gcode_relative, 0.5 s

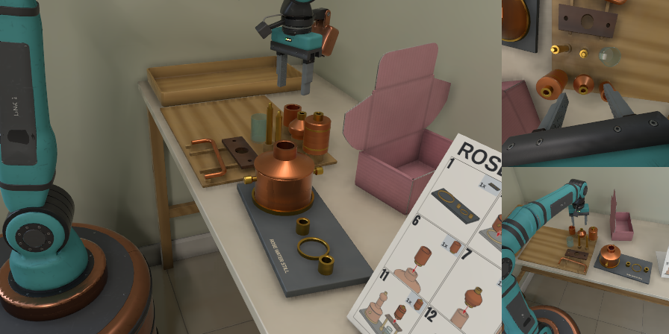R 660 -24 161, 0 -1 -100, -48 87 -1, 63. Camera 324 -1004 531, 21 84 -49, 97 -23 2

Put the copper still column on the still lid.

G91 G1 X16.8 Y46.8 Z-48.9 A0.2 B-0.3 C5.7 S62.5
